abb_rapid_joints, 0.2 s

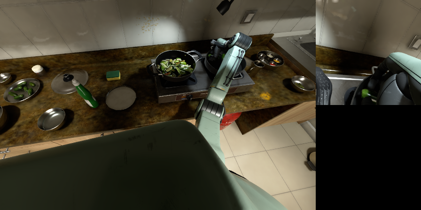R joints -48 53 68 18 -76 -1, 550 661 1015, -13 28 -95, 56 81 16, 9, tips 22 36 129, 24 74 131, 8 54 76, -14 52 67. Torso joints 560. Base. Head 76 58. Camera 47 68 1526, 13 51 -85, 97 -24 0
MoveAbsJ [-47.6,53.4,68.1,18.3,-76.2,-0.9], vmax, fine, tool0;
g_MoveTo 9.0;
Set_thumb [22.3,35.8,129.2];
Set_index [23.8,73.8,131.2];
Set_middle [8.4,54.1,75.6];
Set_ring [-13.5,52.2,67.0];
Set_torso [560.1];
Set_base [0.0,0.0,0.0];
Set_head [76.1,58.0];

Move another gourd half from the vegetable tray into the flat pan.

MoveAbsJ [-47.6,51.7,68.1,18.2,-74.0,-1.5], vmax, fine, tool0;
g_MoveTo 0.0;
Set_thumb [23.3,45.8,124.6];
Set_index [25.3,65.3,126.7];
Set_middle [8.4,53.6,75.3];
Set_ring [-13.5,52.2,66.9];
Set_base [0.1,0.0,0.0];
